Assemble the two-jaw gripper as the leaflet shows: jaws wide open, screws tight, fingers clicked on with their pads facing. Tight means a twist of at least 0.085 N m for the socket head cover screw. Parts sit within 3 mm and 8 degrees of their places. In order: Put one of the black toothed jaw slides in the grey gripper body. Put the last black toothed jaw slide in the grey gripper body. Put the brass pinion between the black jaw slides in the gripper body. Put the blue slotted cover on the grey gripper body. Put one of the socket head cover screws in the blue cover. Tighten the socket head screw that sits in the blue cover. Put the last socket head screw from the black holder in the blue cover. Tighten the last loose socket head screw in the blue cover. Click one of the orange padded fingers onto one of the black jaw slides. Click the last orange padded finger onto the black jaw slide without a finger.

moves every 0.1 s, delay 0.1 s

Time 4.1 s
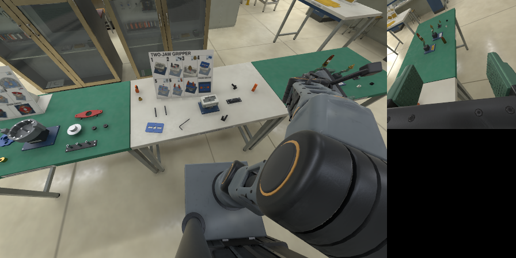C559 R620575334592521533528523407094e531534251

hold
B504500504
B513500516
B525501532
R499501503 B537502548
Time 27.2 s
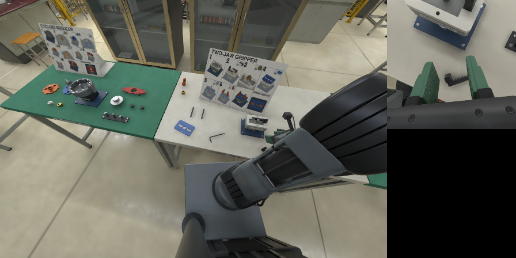C559 R594642317481583552591495541042e555534271

R498510482498488504500
R499508490499493503500
R499505496
R500502499499499500500
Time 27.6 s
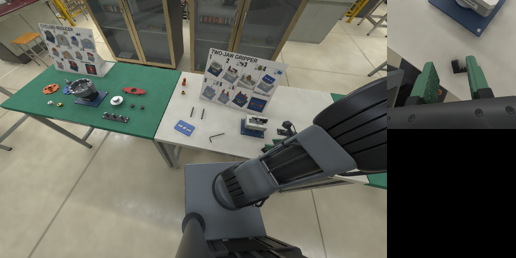C559 R593646312471583548585499552042e561536271

hold
R500500500
hold
hold
R499503503501500500482
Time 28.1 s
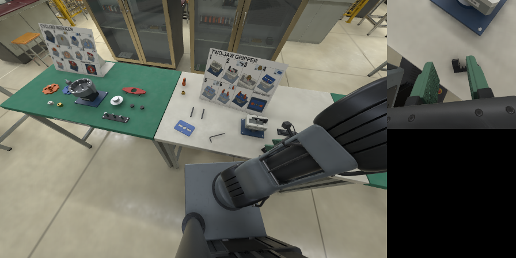C559 R593646312471583547585500552042e561536271

R498507506
R496514510
R495519512
R496521509
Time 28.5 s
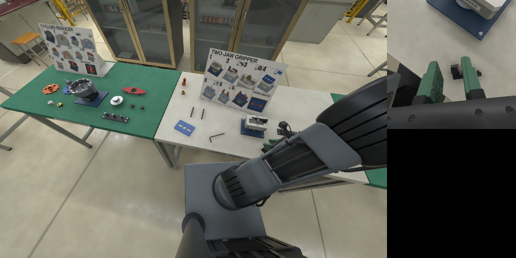C559 R592651316471583548585499553024e566538275

R498519504
R499515500
R500511500
R500506500499500500500
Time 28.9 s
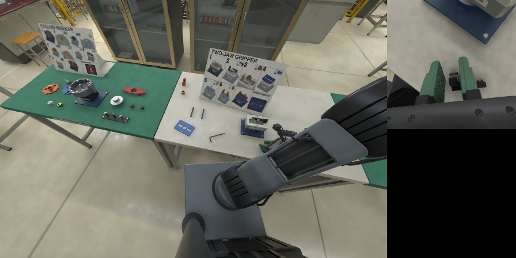C559 R591658317471583548585499553024e572541278

hold
R500500500500500500500
R500500500500500500476
hold
hold
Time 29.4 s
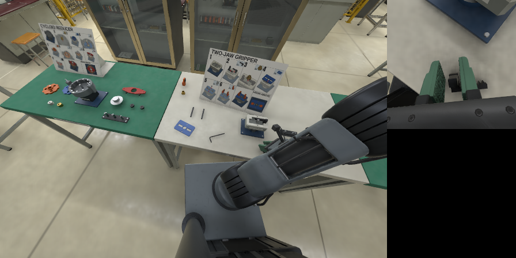C559 R591659317471583547585500553024e572541278

hold
hold
hold
hold
